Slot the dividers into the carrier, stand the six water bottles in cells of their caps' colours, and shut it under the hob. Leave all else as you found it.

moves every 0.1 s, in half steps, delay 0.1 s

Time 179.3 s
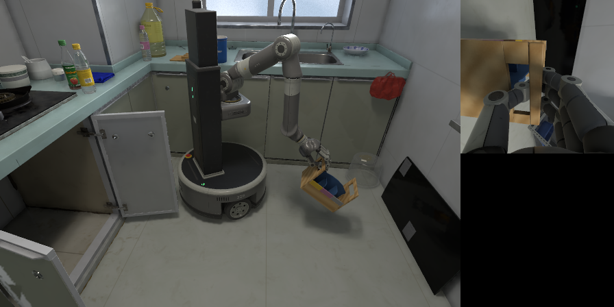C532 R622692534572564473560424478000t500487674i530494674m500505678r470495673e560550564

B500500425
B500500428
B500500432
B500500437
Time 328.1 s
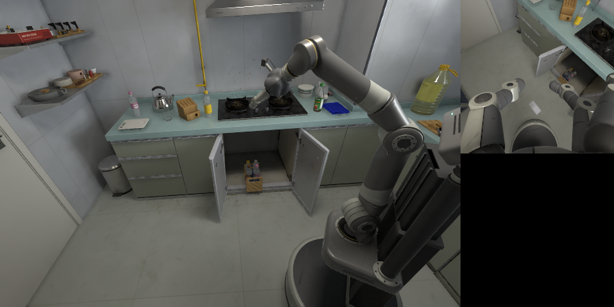C536 R520587454448572546563495578047t500463676i530624657m500534678r470623659e631597393

B534503571
B532503564
B528503558
B523502548
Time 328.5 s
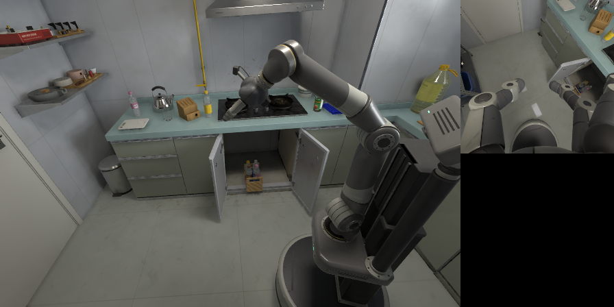C536 R491587429439572533543495590047t500463676i530624657m500534678r470623659e612597397

R503498501 B519502537
R502500503 B514502528
R501500502 B509502517
R504498503 B504501506
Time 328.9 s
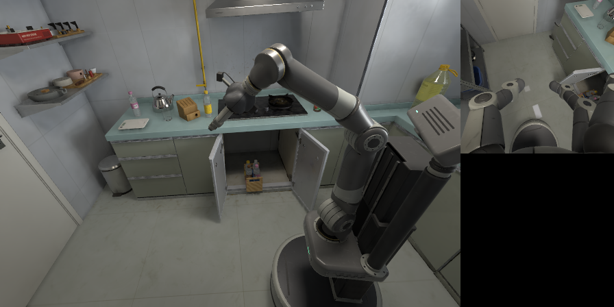C536 R482587418436572527534495594048t500463676i530624657m500534678r470623659e606597397

B503501500
B505501499
B509501498
B513501497
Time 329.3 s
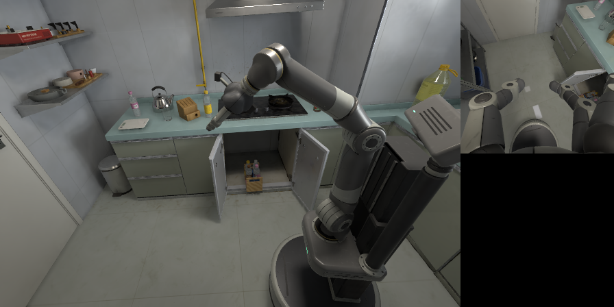C536 R480587418436572527534495594048t500463676i530624657m500534678r470623659e604597397

B517501495
B521501493
B525501491
B528501489
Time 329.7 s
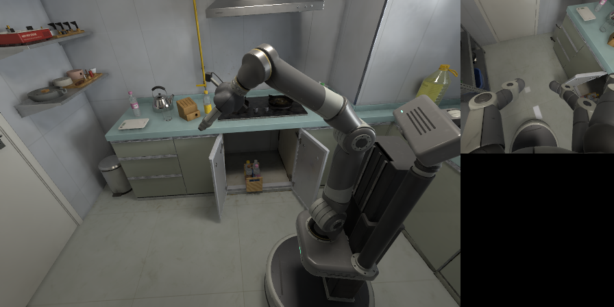C536 R472587420436572527534495594048t500463676i530624657m500534678r470623659e597597398

B532501488
B535500486
B539500484
B542500485
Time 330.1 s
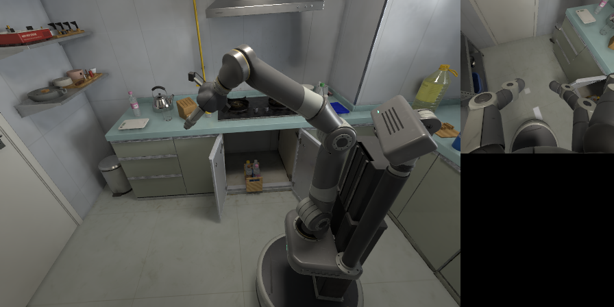C536 R456587425437572528536495593048t500463676i530624657m500534678r470623659e578597400

B545499485
B548499483
B551499485
B554499485
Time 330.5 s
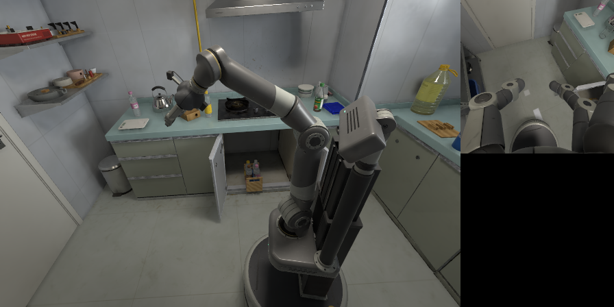C536 R439587432437572530539495592048t500463676i530624657m500534678r470623659e563597403

B557498484
B560498484
B562498486
B563498486
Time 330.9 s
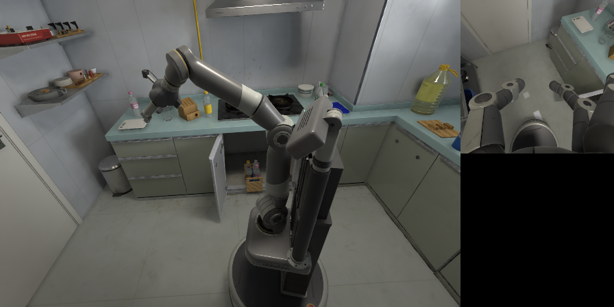C536 R411587444439572533543495590048t500463676i530624657m500534678r470623659e531597410

B565498487
B567498488
B569498488
B570498488
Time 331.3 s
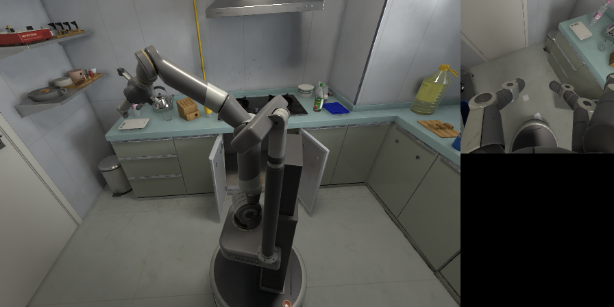C536 R388587455440572536547495588048t500463676i530624657m500534678r470623659e510597415

B571498488
B572498488
B573499488
B574499488
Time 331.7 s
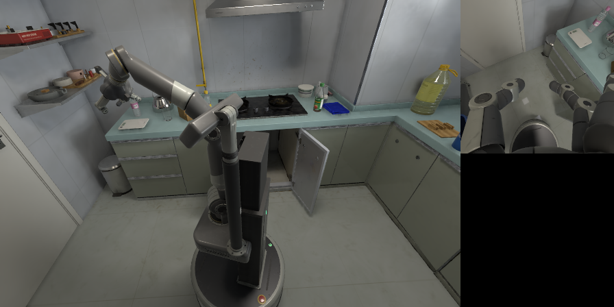C536 R359587470442572538551495586048t500463676i530624657m500534678r470623659e480597425

B574498485
B573498485
B573499488
B573499488
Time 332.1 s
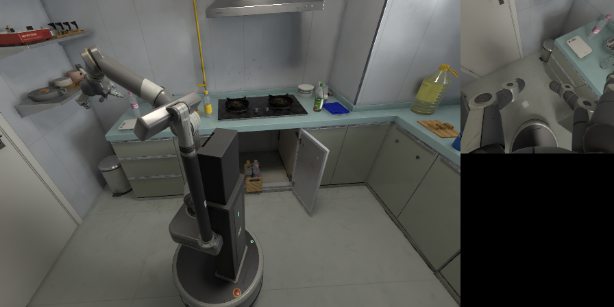C536 R327587488444572541555495583048t500463676i530624657m500534678r470623659e441597438

B573499486
B572499486
B571499486
B570499486
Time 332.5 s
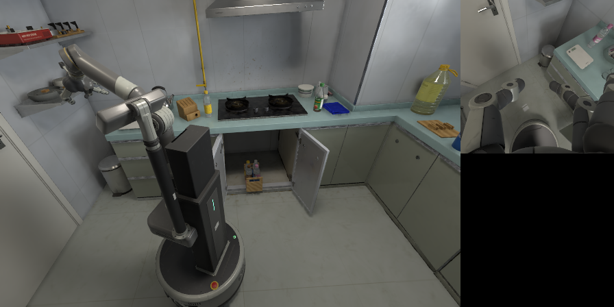C536 R299587505446572544559495581048t500463676i530624657m500534678r470623659e411597451

B568499487
B566499488
B565499488
B564499488
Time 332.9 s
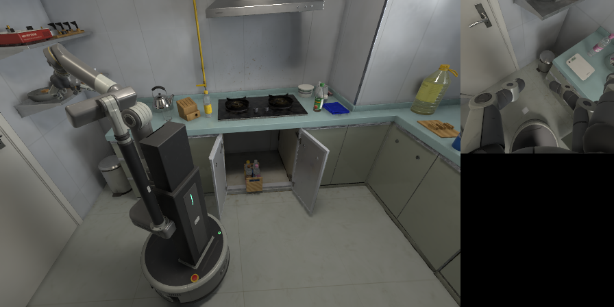C536 R274587522448572546562495578048t500463676i530624657m500534678r470623659e384597463

B561499488
B558499489
B556499490
B554499490
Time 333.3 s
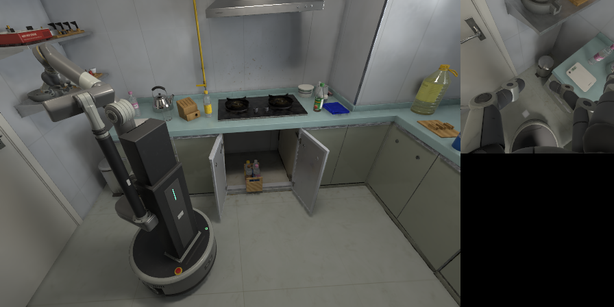C536 R253587539450572548565495576048t500463676i530624657m500534678r470623659e360597475

B551499491
B547499492
B544499492
B542500493
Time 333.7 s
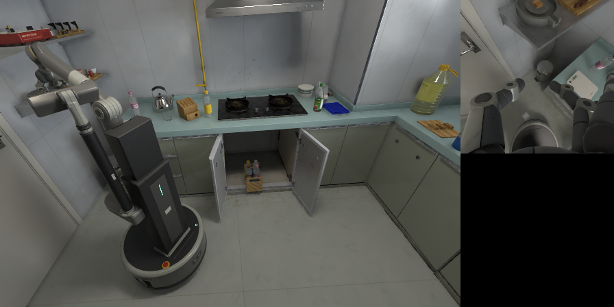C536 R236587553451572549567495574048t500463676i530624657m500534678r470623659e342597486

B538500495
R500500500 B535500494
B531500494
B527500495
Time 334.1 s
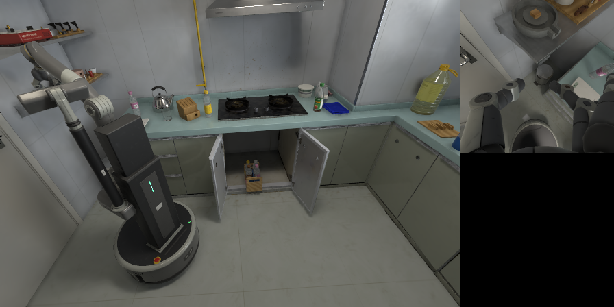C536 R225587562452572550569495573048t500463676i530624657m500534678r470623659e331597492

B524500495
B521500496
B516500497
B512500497
